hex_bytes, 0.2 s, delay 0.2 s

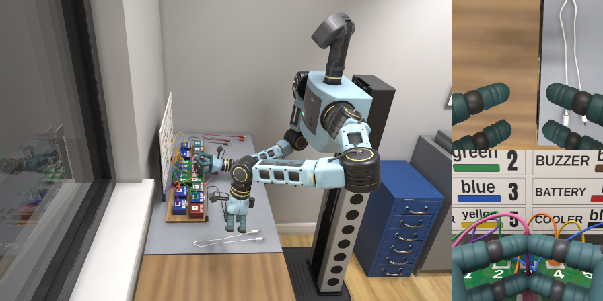R -122 764 1276, -99 -12 -6, -6 -1 100, 0, tips 19 -6 108, 19 6 108, -19 7 108, -19 -6 108. L 46 719 797, -12 99 -1, -6 0 100, 27, tips 19 22 109, 19 -21 109, -19 -22 109, -19 21 109. Base. Camera 854, 2 48 88, 100 -4 0

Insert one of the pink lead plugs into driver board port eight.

83A803732800800800C638007F080280080080080081E80080080D803809801805800800800C26800800800800800800800800800800800800800800800
